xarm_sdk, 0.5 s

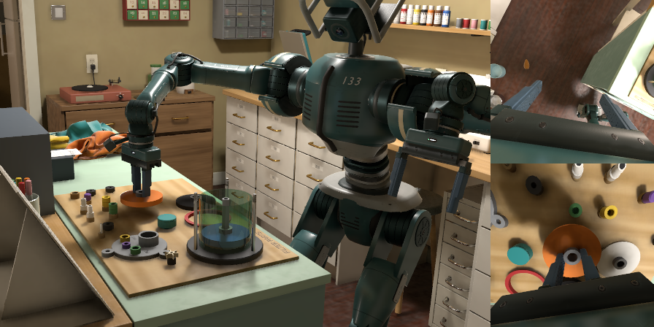R 474 -330 73, 0 -1 -100, 2 -100 1, 30. L 359 407 220, 34 0 -94, 0 -100 0, 110. Base. Camera 1332 928 575, -67 -69 -27, -72 70 2
right.set_servo_cartesian([474.1, -330.4, 73.4, 179.1, 0.1, 1.4])
right.set_gripper_position(235)
left.set_servo_cartesian([359.4, 406.9, 220.2, 180.0, -20.1, -0.3])
left.set_gripper_position(850)
base.move(0.0, 0.0, 0.0)

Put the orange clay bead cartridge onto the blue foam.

right.set_servo_cartesian([473.1, -261.5, 158.3, 179.2, 0.1, 1.4])
right.set_gripper_position(185)
left.set_servo_cartesian([359.4, 406.8, 220.0, 180.0, -20.1, -0.3])
